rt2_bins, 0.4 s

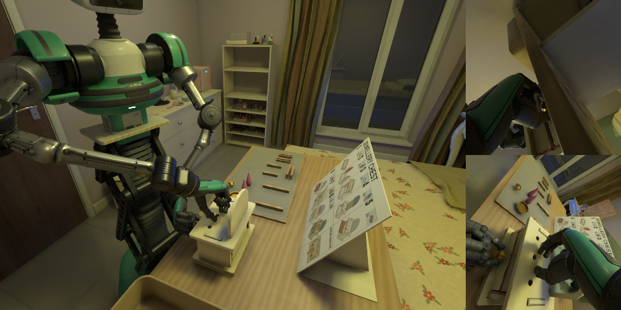R 495 -45 126, 33 9 -94, -4 100 8, 24, tips 14 28 124, 23 67 125, 6 67 125, -10 40 66, -21 39 60. L 436 -54 35, 96 27 -4, -27 96 0, 10, tips 13 -30 125, 17 -65 126, 6 -44 69, -10 -42 62, -21 -40 56. Base. Camera 840 -406 575, -55 69 -46, 78 62 -1

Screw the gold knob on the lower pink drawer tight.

0 128 128 128 128 128 128 182 128 128 128 128 128 128 128 128 128 128 128 128 128 128 128 128 128 128 128 128 128 255 125 125 129 131 130 128 128 128 128 128 128 128 128 128 128 128 128 128
